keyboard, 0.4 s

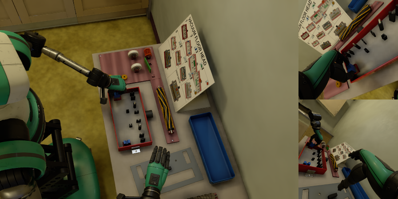R 86 1221 374, 15 77 62, 16 -64 75, 96, tips 15 -12 123, 21 106 124, 4 106 125, -13 107 122, -28 104 102. L -83 1351 750, -12 98 13, -97 -8 -25, 13, tips 16 -28 125, 16 -67 125, 7 -45 63, -10 -43 56, -22 -42 51. Base. Camera 2171, 5 88 47, 100 -5 0

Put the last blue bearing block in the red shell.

L> d1 f7 e1 x13
